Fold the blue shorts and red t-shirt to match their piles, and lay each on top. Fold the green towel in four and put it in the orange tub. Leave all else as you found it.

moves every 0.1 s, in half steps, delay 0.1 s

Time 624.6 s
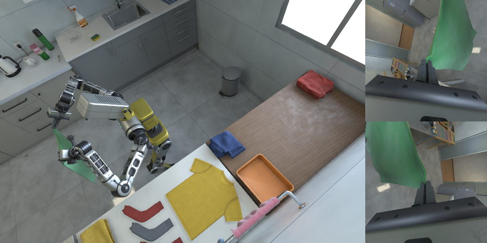C559 R266712376439554442455416469003e273711469 L302712323413549492545584530003e383735288

B477500500
B472500500
B467500500
B463500500
B459500500
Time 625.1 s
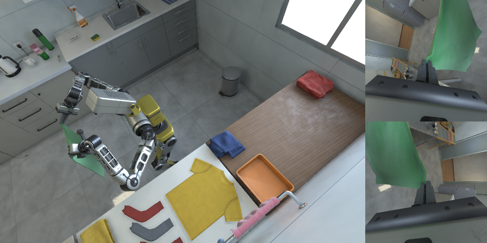C559 R277712383439554442455416469003e284711476 L312712330413549492545584530003e394735295

B455500499
B451500499
B447500500
B444500500
B441500500
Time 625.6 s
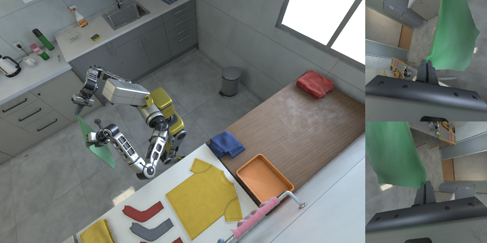C559 R297712397439554442455416469003e305711490 L333712344413549492545584530003e414735309

B437500500
B434500500
B432500499
B431500499
B429500500
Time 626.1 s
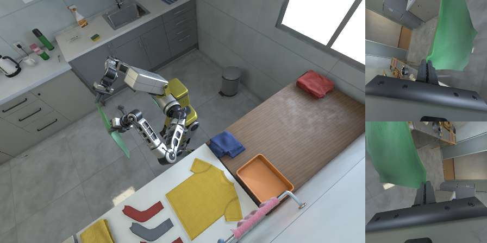C559 R329712419439554442455416469003e334711510 L365712366413549493545584530003e443735329

B428500500
B426500500
B425500500
B425500500
B425500499
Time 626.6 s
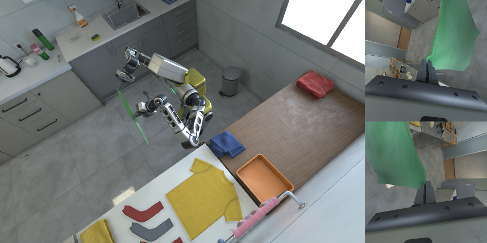C559 R359712439439554442455416469003e367711532 L395712386413549493545584530003e475735351

B425500499
B426500500
B427500500
B428500499
B430500499
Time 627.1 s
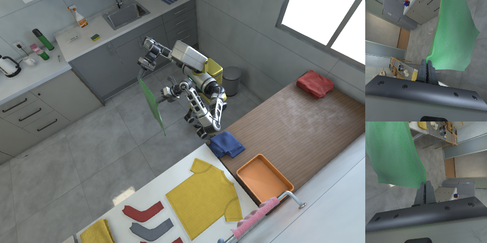C559 R396712464439554442455416469003e400711555 L431712411413549493545584530003e509735374

B432500500
B434500500
B436500500
B439500500
B442500500
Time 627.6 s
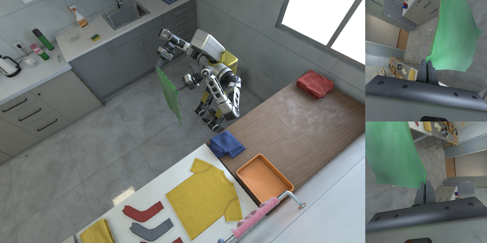C559 R423712483439554442455416469003e431711576 L458712429413549493545584530003e539735394

R499500499 B446500499
B450500499
B453500500
B457500500
B461500500
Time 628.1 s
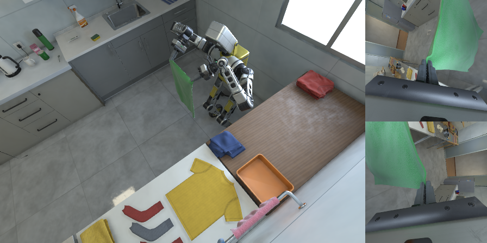C559 R447712499439554442455416469003e455711592 L482712446413549493545584530003e563735410

B466500500
B471500500
B476500500
B480500500
B485500500
